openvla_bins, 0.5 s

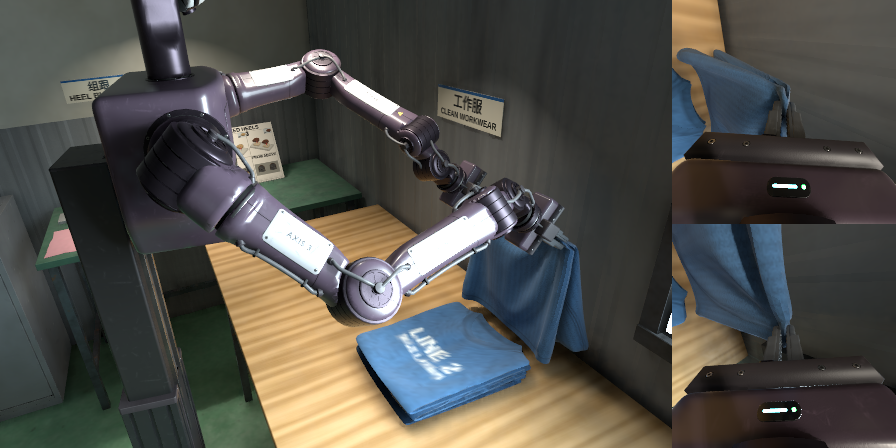R 464 35 979, 76 38 52, 52 -84 -15, 7. L 376 -54 1173, 77 38 52, 52 -84 -15, 7. Base. Camera 842, -6 -90 -44

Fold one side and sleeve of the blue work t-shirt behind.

100 145 123 128 128 128 0 101 145 123 128 128 128 0 128 128 128
